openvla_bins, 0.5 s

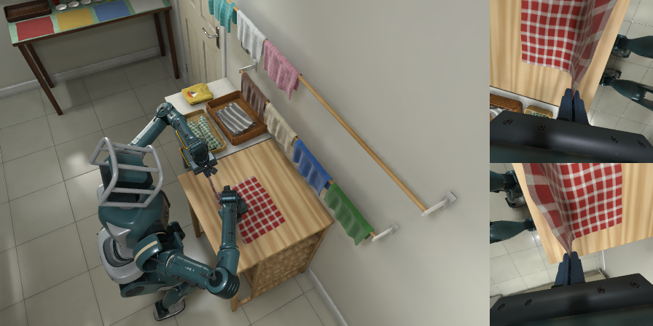R -36 240 1401, 9 53 84, 87 -45 19, 2. L -169 52 1532, 11 52 85, -87 45 -17, 2. Base. Camera 1510, 3 -59 -81

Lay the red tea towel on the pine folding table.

160 121 150 122 120 135 7 159 120 150 123 119 134 7 128 128 128
